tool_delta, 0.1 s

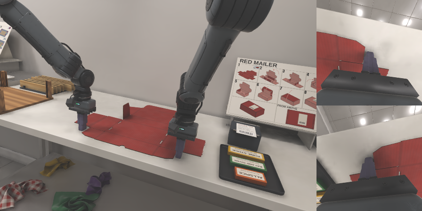R 119 384 657, 0 100 1, -95 0 33, 0. L -273 384 792, 0 100 0, -94 0 33, 0. Base. Camera 398, 3 31 95, 99 -11 0

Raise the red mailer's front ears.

R499507500 L500492500 B500500500
